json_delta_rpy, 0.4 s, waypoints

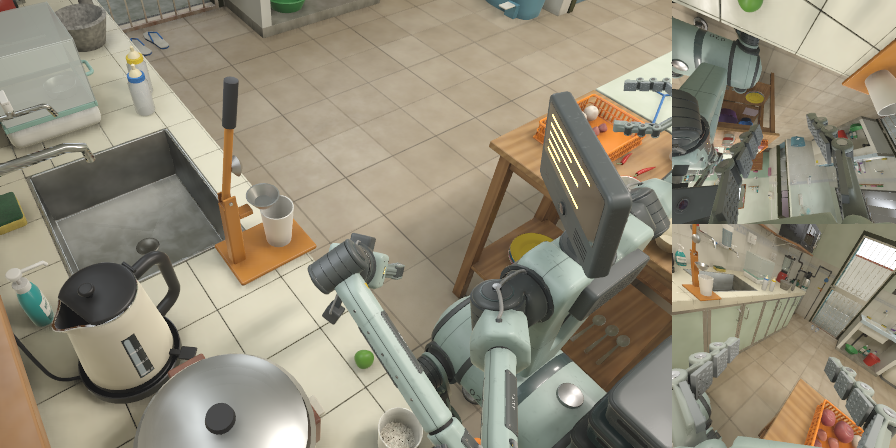R 244 -270 282, 86 42 -29, 48 -86 18, 116. L 253 362 184, 32 -58 -75, 82 56 -9, 67. Camera -146 754 906, 53 -40 -75, -57 -82 3

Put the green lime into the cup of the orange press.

{"right": {"position": {"x": 0.2, "y": 0.2, "z": 0.1}}, "left": {"position": {"x": -26.4, "y": 21.6, "z": -51.4}, "rotation": {"roll": 24.9, "pitch": 15.8, "yaw": 6.6}, "grip": 0.53}}
